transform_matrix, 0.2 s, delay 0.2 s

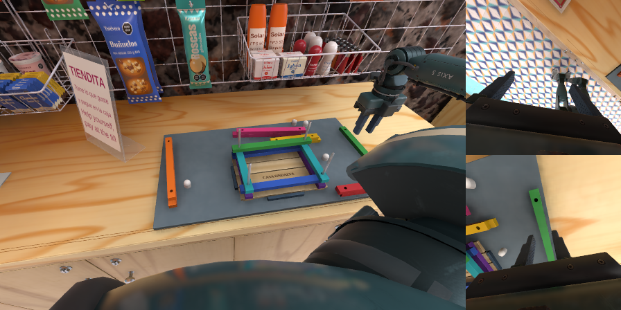R 284 -665 79, 0 -1 -100, -42 -91 1, 34. L 420 419 337, 0 0 -100, 0 -100 0, 110. Base. Head -34 46. Camera 97 -45 475, 58 -39 -71, -56 -83 0
right matrix: 0.910 -0.415 0.001 0.284 -0.415 -0.910 -0.006 -0.665 0.003 0.005 -1.000 0.079; gripper: 0.034
left matrix: 1.000 0.000 0.000 0.420 0.000 -1.000 0.000 0.419 0.000 0.000 -1.000 0.337; gripper: 0.110
base: 0.000 0.000 0.000
head: -0.589 0.796

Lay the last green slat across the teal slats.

right matrix: 0.910 -0.415 0.009 0.278 -0.415 -0.910 -0.004 -0.662 0.010 0.000 -1.000 0.030; gripper: 0.000
